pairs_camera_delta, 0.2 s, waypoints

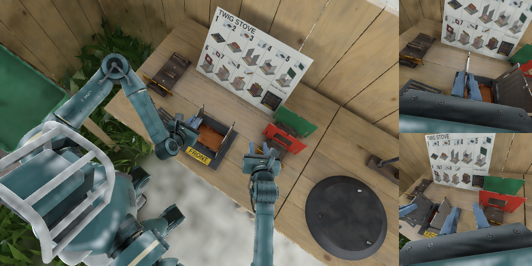R 199 43 931, 8 -59 81, 100 8 -4, 34. L -18 -50 1042, 42 -49 76, 85 50 -15, 9. Base. Camera 1122, 1 -31 -95

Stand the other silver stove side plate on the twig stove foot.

R: position x=-34 y=-19 z=+1 rotation rx=-3.5 ry=+0.1 rz=-4.5 | L: position x=-1 y=-1 z=-1 rotation rx=-0.1 ry=+0.1 rz=-0.1 grip=+25 | base forward=+0 left=+0 turn_left=+0.0
